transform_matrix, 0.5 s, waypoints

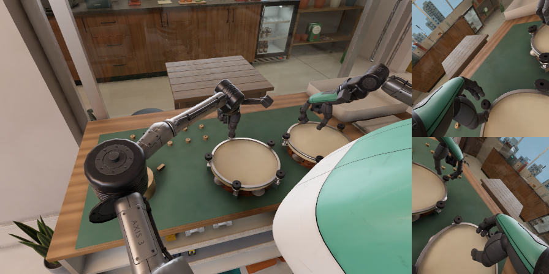R 629 -269 122, -1 0 -100, 90 43 -1, 36, tips 15 21 124, 24 73 126, 7 72 125, -10 40 66, -22 39 60. L 684 0 97, -1 0 -100, -94 34 1, 31, tips 15 -24 124, 24 -70 125, 6 -70 125, -10 -40 64, -22 -39 58. Base. Camera 112 214 569, 75 -16 -64, -21 -98 -1
right matrix: -0.432 0.902 -0.008 0.629 0.902 0.432 -0.005 -0.269 -0.001 -0.009 -1.000 0.122; gripper: 0.036; thumb: 0.015 0.021 0.124; index: 0.024 0.073 0.126; middle: 0.007 0.072 0.125; ring: -0.010 0.040 0.066; little: -0.022 0.039 0.060
left matrix: -0.336 -0.942 -0.009 0.684 -0.942 0.336 -0.002 0.000 0.005 0.008 -1.000 0.097; gripper: 0.031; thumb: 0.015 -0.024 0.124; index: 0.024 -0.070 0.125; middle: 0.006 -0.070 0.125; ring: -0.010 -0.040 0.064; little: -0.022 -0.039 0.058
base: 0.000 0.000 0.000

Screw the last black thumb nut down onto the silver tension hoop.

right matrix: -0.432 0.902 -0.008 0.630 0.902 0.432 -0.005 -0.269 -0.001 -0.010 -1.000 0.122; thumb: 0.015 0.021 0.125; ring: -0.010 0.040 0.065
left matrix: 0.578 -0.816 -0.005 0.685 -0.816 -0.578 0.000 -0.001 -0.003 0.004 -1.000 0.097; gripper: 0.032; ring: -0.010 -0.040 0.066; little: -0.022 -0.039 0.060
